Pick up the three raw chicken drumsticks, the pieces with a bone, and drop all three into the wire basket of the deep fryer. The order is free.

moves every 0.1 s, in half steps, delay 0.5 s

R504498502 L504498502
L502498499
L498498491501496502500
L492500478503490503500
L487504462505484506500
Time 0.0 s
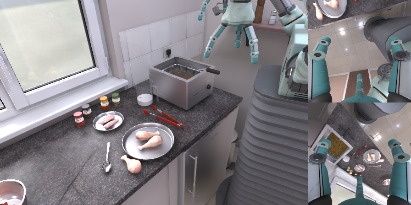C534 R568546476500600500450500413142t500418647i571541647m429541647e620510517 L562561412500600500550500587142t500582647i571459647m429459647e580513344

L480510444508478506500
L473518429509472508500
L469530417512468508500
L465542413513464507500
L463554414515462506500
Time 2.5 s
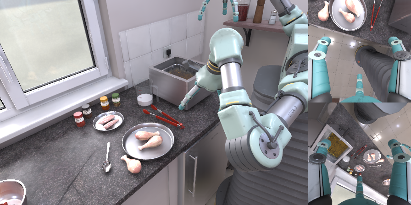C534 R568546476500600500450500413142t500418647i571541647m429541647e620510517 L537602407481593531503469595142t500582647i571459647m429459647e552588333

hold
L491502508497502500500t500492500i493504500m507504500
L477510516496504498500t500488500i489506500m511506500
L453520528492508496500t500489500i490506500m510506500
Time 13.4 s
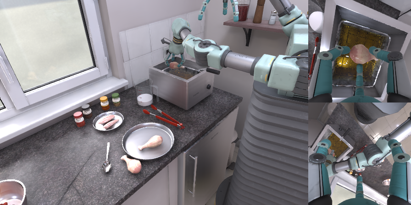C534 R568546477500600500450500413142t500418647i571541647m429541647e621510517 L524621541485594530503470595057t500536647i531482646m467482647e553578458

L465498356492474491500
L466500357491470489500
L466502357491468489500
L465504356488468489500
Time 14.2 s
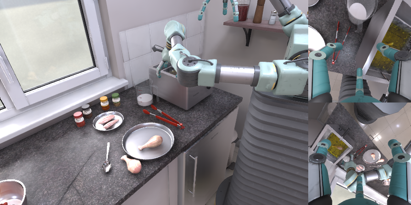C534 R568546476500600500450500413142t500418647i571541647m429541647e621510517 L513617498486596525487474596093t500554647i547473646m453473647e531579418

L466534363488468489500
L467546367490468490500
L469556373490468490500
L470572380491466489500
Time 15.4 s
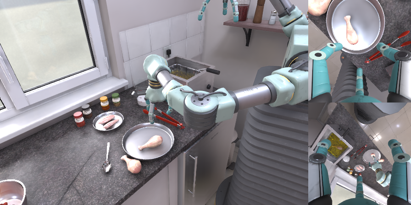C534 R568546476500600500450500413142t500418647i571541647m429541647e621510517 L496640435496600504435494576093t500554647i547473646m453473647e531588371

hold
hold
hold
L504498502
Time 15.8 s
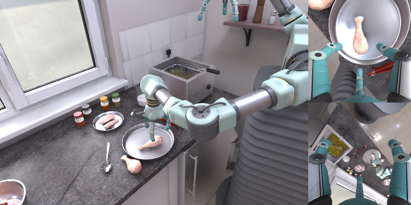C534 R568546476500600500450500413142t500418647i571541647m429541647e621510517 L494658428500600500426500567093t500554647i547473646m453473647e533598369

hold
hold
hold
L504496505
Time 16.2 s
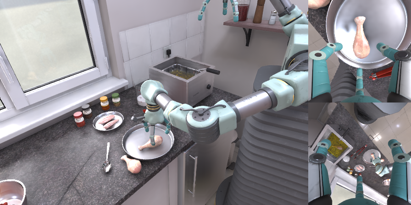C534 R568546476500600500450500413142t500418647i571541647m429541647e621510517 L494661428500600500426500567093t500554647i547473646m453473647e534600369

hold
L504496505
L503496503
hold
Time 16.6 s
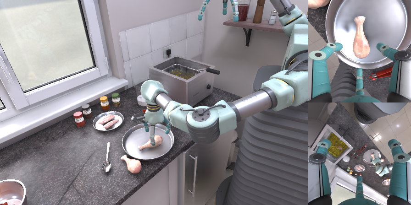C534 R568546476500600500450500413142t500418647i571541647m429541647e621510517 L494662428500600500426500567093t500554647i547473646m453473647e534601369

hold
hold
L503512500t500495500i495503500m504502500
L502528499
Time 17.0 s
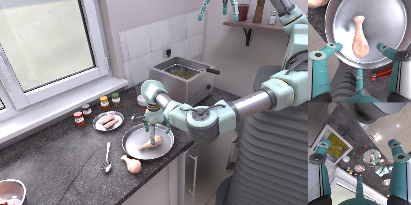C534 R568546476500600500450500413142t500418647i571541647m429541647e621510517 L494662428500600500426500567093t500554647i547473646m453473647e534601370

L502544499t500495500
L500548500t500495500i496503500m504502500
L501546502i496503500m504502500
L503536500t500495500i496502500m504502500
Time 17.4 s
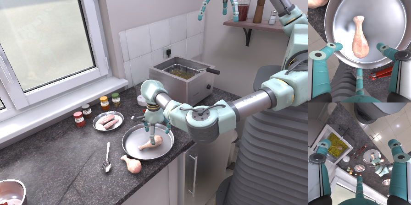C534 R568546476500600500450500413142t500418647i571541647m429541647e621510517 L494662429500600500426500567092t500554647i547473646m453473647e534601370

L503522500t500495500i496502500m504503500
Lt500495500i496502500m504503500
Lt500495500i496502500m504503500
Lt500495500i496502500m505503500
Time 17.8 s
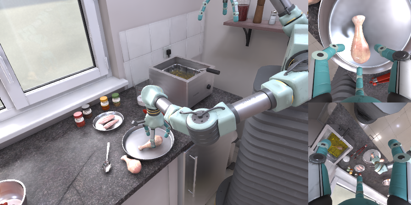C534 R568546476500600500450500413142t500418647i571541647m429541647e621510517 L494669428500600500426500567080t500547647i541476646m458475647e534604371

Lt500495500i496502500m505503500
Lt500494500i496502500m505503500
Lt500494500i496502500m505503500
Lt500499500i496503500m501500500
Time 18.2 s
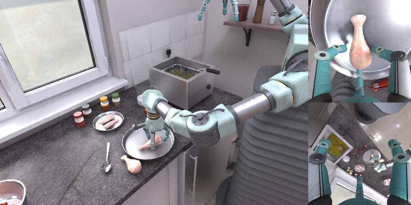C534 R568546476500600500450500413142t500418647i571541647m429541647e621510517 L493673428500600500426500567069t500541647i537479647m462478647e535606371

Lt500498499i499501500m502501499
Lt500494498i494504498m508505497
Lt500489497i489506497m513508496
Lt500487496i486508495m515510495
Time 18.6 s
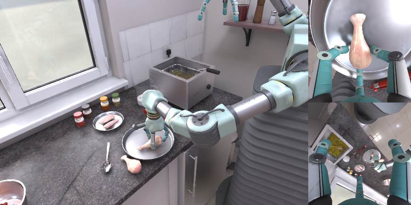C534 R568546476500600500450500413142t500418647i571541647m429541647e621510517 L493673428500600500426500567058t500535647i532481647m467481647e535606371

hold
hold
L504482502
L504466502
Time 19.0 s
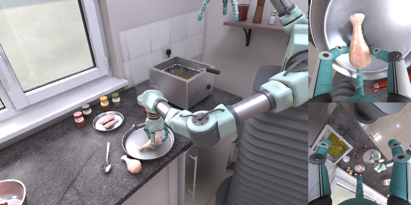C534 R568546476500600500450500413142t500418647i571541647m429541647e621510517 L493673428500600500426500567055t500534647i531482646m469482646e535606371

L505440503
L505418506
L510392512503498500500
L512374521
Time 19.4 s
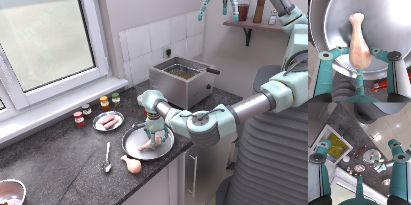C534 R568546476500600500450500413142t500418647i571541647m429541647e621510517 L493673428500600500426500567053t500533646i530482646m469482646e535606371

L518364532506496501500
L523364544506496501500e485444523
L530370558507494502500i489509497
L535378572508494501500
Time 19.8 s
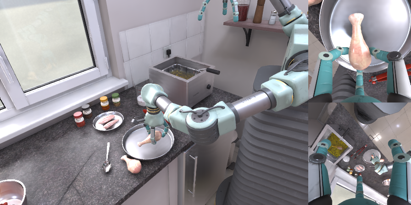C534 R568546476500600500450500413142t500418647i571541647m429541647e621510517 L494664429499600500426500567051t500533646i529482646m471483646e534603371

L540390584508494501500
L543400594508496501500
L548414603507496502500
L551426613507494502500
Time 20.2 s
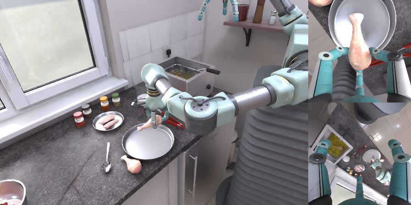C534 R568546476500600500450500413142t500418647i571541647m429541647e621510517 L496643434499600503424497565051t500533646i529482646m471483646e532593371

L555438618508494501500i489509496m511508497
L556450622508494501500
L558460625508494501500
L558468628508494501500e509498616
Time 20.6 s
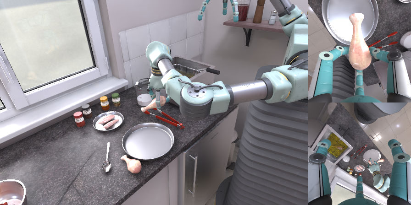C534 R568546476500600500450500413142t500418647i571541647m429541647e621510517 L502626448498600508423494563051t500533646i529483646m471483646e529585379

L559476630508494501500e512496614
L559484630508494501500e520490610
L559490630510494502500e524492612
L559494630e531498611
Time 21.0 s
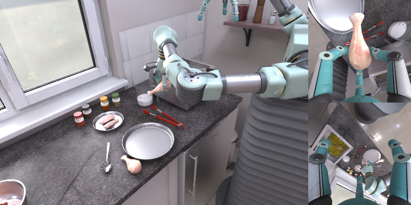C534 R568546476500600500450500413142t500418647i571541647m429541647e621510517 L510617467497599512421491560051t500533646i529483646m471483646e528580393

L562496630510496502500
L560496631510494502500m510509496
L561496629510494502500e549488615
L559498630508494501500
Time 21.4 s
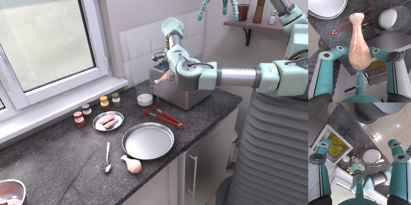C534 R568546476500600500450500413142t500418647i571541647m429541647e620510517 L518614488497599516419488557051t500533646i529483646m471483646e529579410

L558500628507496502500
L558506628507496502500
L556526620
L550548609e587508604
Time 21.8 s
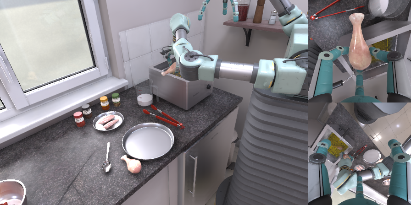C534 R568546476500600500450500413142t500418647i571541647m429541647e620510517 L527613509495598520417485554051t500533646i529483646m471483646e534578428

L540572584e573526580
L527584555e553534555
L516578529i490510496e530536527
L509562511
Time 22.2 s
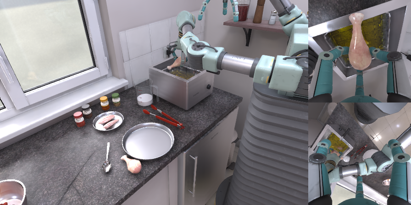C534 R568546476500600500450500413142t500418647i571541647m429541647e620510517 L536614530494597523416483551051t500533646i529483646m471483646e544576446

L504538502
hold
L502504496
hold
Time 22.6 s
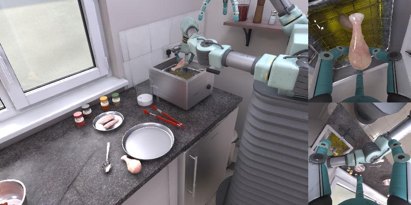C534 R568546477500600500450500413142t500418647i571541647m429541647e620510517 L542626544494597524416482551051t500533646i529483646m471484646e556579460

hold
hold
hold
hold
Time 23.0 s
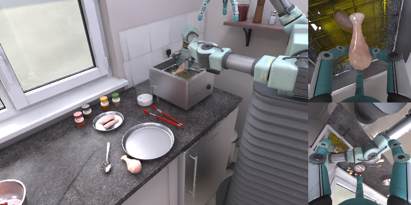C534 R568546476500600500450500413142t500418647i571541647m429541647e620510517 L542632545494597524416482551051t500533646i529484646m471484646e557583461

L501496492
hold
L501496492m509509497
hold
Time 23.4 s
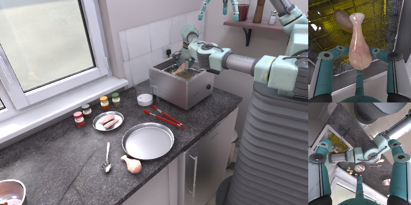C534 R568546477500600500450500413142t500418647i571541647m429541647e620510517 L542633545493597524416482551051t500533646i530484646m471484646e557583461

hold
hold
L502494496t500491498i492507497m507507498
L502490496t500497499i497502499m502502499
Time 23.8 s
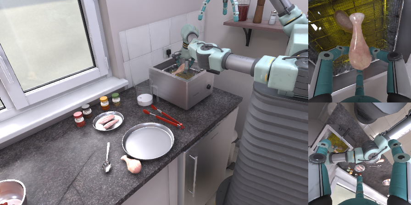C534 R568546477500600500450500413142t500418647i571541647m429541647e620510517 L542633545493597524416482551051t500533646i529484646m471484646e557583461

L502476493t500501500i501500500m499500500
L500460490t500502500i502499500m498499500
L493438475t500503500i503499500m498498500
L483424454t500503500i504498500m497498500
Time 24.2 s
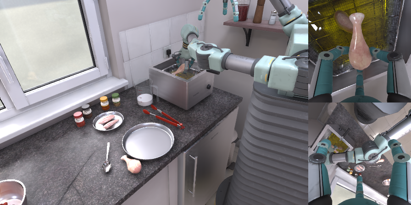C534 R568546477500600500450500413142t500418647i571541647m429541647e620510517 L542633545494597524416482551051t500533646i529484646m471484646e556583461

L469426424t500512500i511494500m490494500
L457442396t500517500i515491500m485491500
L446464376500498497500m487492500
L441480367501494494500
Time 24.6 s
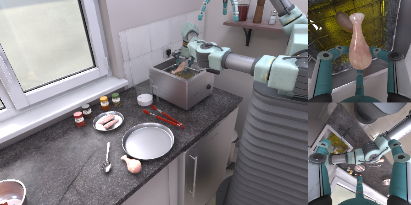C534 R568546477500600500450500413142t500418647i571541647m429541647e620510517 L542629544493597524416482551056t500536647i531482646m469483646e556581460

L441492365502490493500
L441496365501486492500t500501500
L441498365501484492500e449522377
L441498365501482489500
